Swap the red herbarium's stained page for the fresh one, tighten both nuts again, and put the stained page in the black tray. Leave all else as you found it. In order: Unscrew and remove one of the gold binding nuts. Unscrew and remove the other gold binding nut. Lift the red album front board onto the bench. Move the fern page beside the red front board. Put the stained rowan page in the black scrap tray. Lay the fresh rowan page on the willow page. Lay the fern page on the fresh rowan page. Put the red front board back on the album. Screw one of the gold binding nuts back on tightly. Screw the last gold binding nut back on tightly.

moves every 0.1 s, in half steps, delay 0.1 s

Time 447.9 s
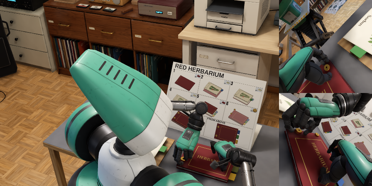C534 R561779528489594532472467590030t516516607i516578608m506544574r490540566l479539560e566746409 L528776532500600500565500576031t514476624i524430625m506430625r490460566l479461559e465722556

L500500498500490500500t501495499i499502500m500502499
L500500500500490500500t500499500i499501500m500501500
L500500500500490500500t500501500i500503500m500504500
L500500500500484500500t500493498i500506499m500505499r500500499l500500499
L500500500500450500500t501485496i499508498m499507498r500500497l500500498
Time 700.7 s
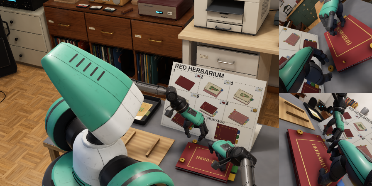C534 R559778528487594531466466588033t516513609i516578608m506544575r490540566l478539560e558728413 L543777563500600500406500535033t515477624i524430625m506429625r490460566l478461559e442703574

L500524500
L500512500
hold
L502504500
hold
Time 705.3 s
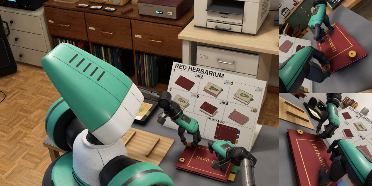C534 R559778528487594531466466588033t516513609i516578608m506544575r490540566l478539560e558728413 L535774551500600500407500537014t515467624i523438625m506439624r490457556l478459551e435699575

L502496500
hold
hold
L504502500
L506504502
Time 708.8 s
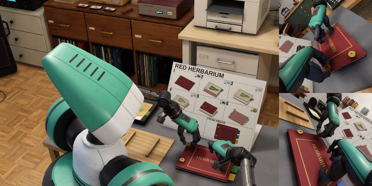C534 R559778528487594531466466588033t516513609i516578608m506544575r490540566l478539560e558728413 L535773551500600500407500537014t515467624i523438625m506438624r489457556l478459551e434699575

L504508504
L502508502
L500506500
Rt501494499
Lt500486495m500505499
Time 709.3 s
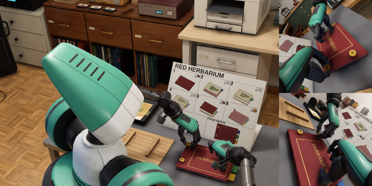C534 R559778528487594531466466588033t516513609i516578608m506544575r490540566l478539560e558728413 L535774552500600500407500537014t515467624i523438625m506438624r489457556l478459551e435700575

hold
hold
L500500500
L500494500
hold
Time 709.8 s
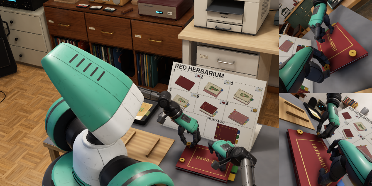C534 R559778528487594531466466588033t516513608i516578608m506544575r490540566l478539560e558728413 L535774552500600500407500537014t513467623i523438625m506438625r489457556l478459551e435700575

L502496500t503487496m500507497
hold
hold
L504502496
L504504494
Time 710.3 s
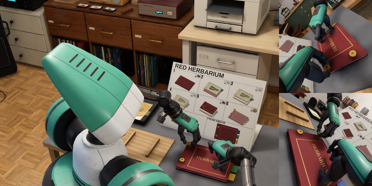C534 R559778528487594531466466588033t516513609i516578608m506544575r490540566l478539560e558728413 L535773552500600500407500537014t514467624i523438625m506438625r489457556l478459551e435700575

L504508494
L502508498
L502506500
L500504500
hold
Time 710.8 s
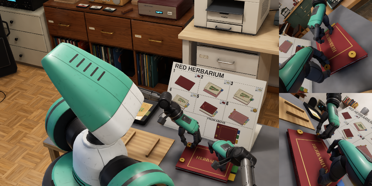C534 R559778528487594531466466588033t516513609i516578608m506544575r490540566l478539560e558728413 L536775551500600500407500537014t514467624i523438625m506438625r489457556l478459551e436700575

hold
hold
L500502500
hold
L502504500
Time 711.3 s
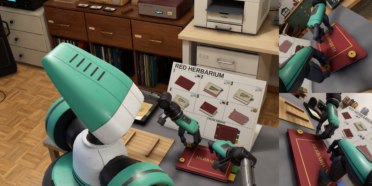C534 R559778528487594531466466588033t516513609i516578608m506544575r490540566l478539560e558728413 L535775551500600500407500537014t514467624i523438625m506438625r489457556l478459551e435700575

L502504500
L500504500
hold
hold
L500502502500530502500t503484495i499509497m500507497
L500502502500560502500
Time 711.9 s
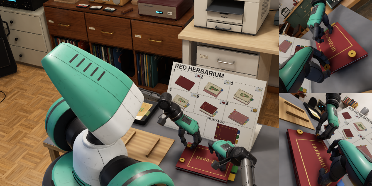C534 R559778528487594531466466588033t516513609i516578608m506544575r490540566l478539560e558728413 L536775551500600500408500539014t514467624i523438625m506438625r489457556l478459551e436701575

L502502500500580500500i499510496m500508497
L502502500500594500500
L500502500500604500500
L500502500500608500500
L500502500500608502500
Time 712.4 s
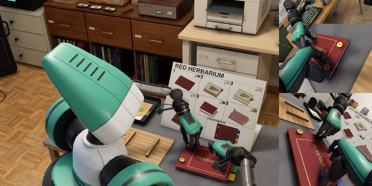C534 R559778528487594531466466588033t517513608i516578608m506544575r490540566l478539560e558728413 L536775551501600500462500593013t515467624i524439624m506438625r489457556l478459551e452708572

L500502500500608502500e604506462
L500502500500608502500
L500500500502610502500e596488450
L500500502502596502500
L500500502502558502500t503482494i498508498m500506498
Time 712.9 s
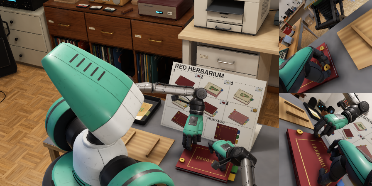C534 R559778528487594531466466588033t517513609i516578608m506544575r490540566l478539560e558728413 L536775551501600499554501584014t514468624i524440624m506439624r489457556l478459551e475707560

hold
hold
Rt500493499 L500502502502496500500t503484495i499507498
L500502502502486500500t501493498i500503499m500503499
L498502502502448500500t500501500i500500499m500499500e464498526
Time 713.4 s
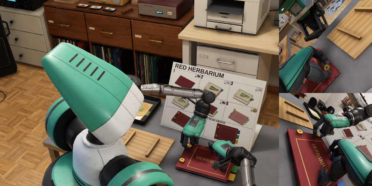C534 R559778528487594531466466588033t517513608i516578608m506544575r490540566l478539560e557728413 L536775551500600499566500575014t515468624i523439625m507439625r489457556l478459551e476707560

L498502502502408500500t500501500i500499500
L498502502500384500500t501501500i500498500m500498500
L500500502498380500500t501502500i500497501m500498500e392496550
Rt500494499 L502500502500380498500t501503500i500496500m500497500
L502498500500380498500t500505500i500495500m500495500r500502503l500501501
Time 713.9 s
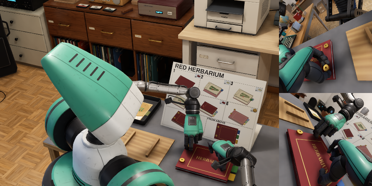C534 R559778528487594531466466588033t516512609i516578608m506544575r490540566l478539560e558728413 L535776551499600500489499599020t515471624i523436625m507435625r489457556l478459551e455707571

L500498500498386498500i500496500m500494500r500501503l501502505e402480522
L500498500498394498500r500502506l501501504e422466514
L502498500500406498500r500500504
L502498496498418496500i500499500m500501500l500500502e462466506
L502498496498428496500r500500502
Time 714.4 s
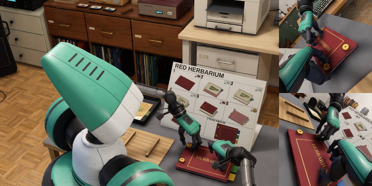C534 R559778528487594531466466588033t516513609i516578608m506544575r490540566l478539560e557728413 L535776551498600501414498551030t515475624i523432625m507429625r490459562l478460555e437700575

L502498496498430498500r500500502l500500502e478490502
L502498496500428500500r500500502e480520500
L502500498500426500500r500500502l501500502e486540498
L502500500500420500500e498548496
Rt501494499 L504500500500406500500
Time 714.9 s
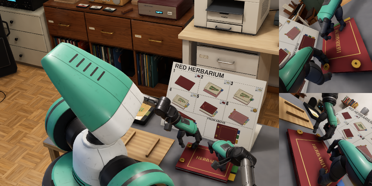C534 R559778528487594531466466588033t516513609i516578608m506544575r490540566l478539560e558728413 L535776551499600500401499490029t515475624i523431625m507431625r490459565l478460558e434704575

L504500500502390500500r500501501l500501501
L506500500502382500500
L504500500502392500500
L502500500502432502500e560516486
hold
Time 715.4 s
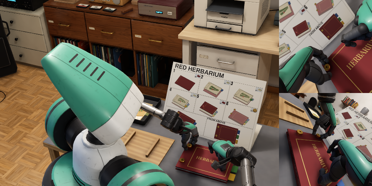C534 R559778528487594531466466588033t516513609i516578608m506544575r490540566l478539560e558728413 L536775551501600500447500415029t515475624i523431625m507431625r490460566l478461560e449712571

hold
hold
L502500500500504500500t500497500i500501500m500503500
L502500500500508500500t500492500i500507500m500508500
L502500502500510500500t501499500i500500501m499500500
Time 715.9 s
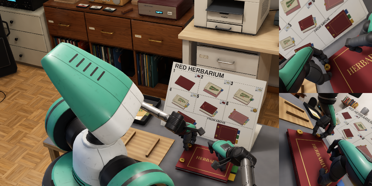C534 R559778528487594531466466588033t516513609i516578608m506544575r490540566l478539560e558728413 L536775551500600500450500413027t515474624i523432625m507432625r490460566l478461560e449712571

L502502502500510502500t501493499i500503500m499503499r500500499l501499499
L502502500500510500500t500497500i500502500m500504500r501500500l501500500
L500500498500516500500i500505500m500504500
L500500500500550500500t500503500i500504500m500504500r500500501
L500502500498588502500t500500499m500501500
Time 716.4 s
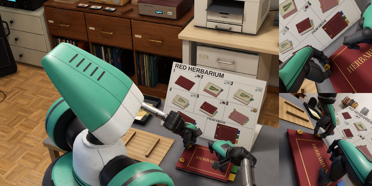C534 R559778528487594531466466588033t516513609i516578608m506544575r490540566l478539560e558728413 L536775551500600500439500421017t515469624i524437626m506437625r491460566l479461560e445711573

L500502500498608500500t500492498i499503499m500503499r499500499l500499499e426470512
Rt500494499 L500500498498610500500t501483496i499506498m500506498r500500497l500500498
L500500500498600498500t502480494i499509497m500509496l501500497e466466506
L500500500498588498500t502483494i499510496r500500497l501500497
L502498500498578498500t502483494i498511496m500510496r500500497
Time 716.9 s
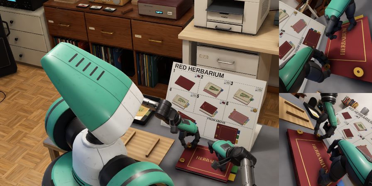C534 R559778528487594531466466588033t516512608i516578608m506544575r490540566l478539560e558728413 L535776551499600500400499497013t515466624i524437625m506439625r490460564l479461557e434703575

L502500500500576498500r500500497l500500498
L502500500500576498500r500500497l500500498
L502500500500578500500r500500497l500500498e532508498
L502500500500588500500
L502500500500602500500r500499497l500499498
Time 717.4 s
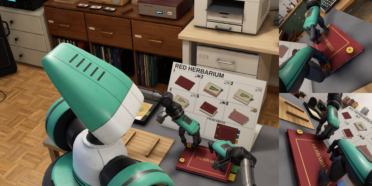C534 R559778528487594531467466588033t516512608i516578608m506544575r490540566l478539560e558728413 L536776551500600501421499561013t516466624i524437625m506439625r490460559l479461554e440705574

L502500500500610500500e586520482
L500500500500614502500
L500500500500616502500
L500500502500616502500i498510497r499499499l500499499e608502456
L500500502502616502500
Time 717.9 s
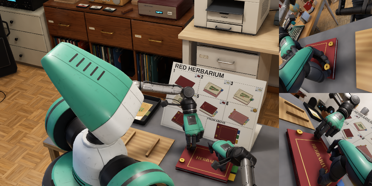C534 R559778528487594531467466588033t516513608i516578608m506544575r490540566l478539560e557728413 L536776551500600500507500600013t516467624i524437625m506439625r490459557l479460552e465709566

L500498502502612502500t501484495m500508497r500499499l500499499
L498498502500578502500t501489497i499508498m500506498r500498499
L498498504500536502500i499507498m500506497
Lt501486496i499508498m500507497
L500500504502500500500t502483494m500508496
